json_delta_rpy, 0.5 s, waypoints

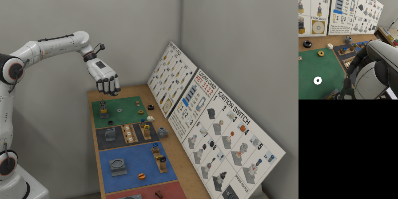R 626 -28 119, 1 -4 -100, -1 -100 4, 3, tips 24 48 154, 26 83 156, 9 62 97, -14 58 86, -30 57 78. Base. Camera -207 -997 800, 66 57 -49, 64 -76 -1

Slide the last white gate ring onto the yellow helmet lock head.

{"arm": {"position": {"x": -26.5, "y": 41.0, "z": -13.8}, "rotation": {"roll": 0.2, "pitch": 0.8, "yaw": -10.8}, "grip": 0.00, "thumb": {"thumb_x": 0.1, "thumb_y": 1.2, "thumb_z": -0.2}, "index": {"index_x": 0.0, "index_y": -1.7, "index_z": -0.8}, "middle": {"middle_x": -0.1, "middle_y": 0.0, "middle_z": -0.1}, "ring": {"ring_x": -0.3, "ring_y": 0.3, "ring_z": -0.4}, "little": {"little_x": 0.6, "little_y": -0.1, "little_z": 0.0}}, "base": {"forward": -0.1, "left": 0.0, "turn_left": 0.0}}
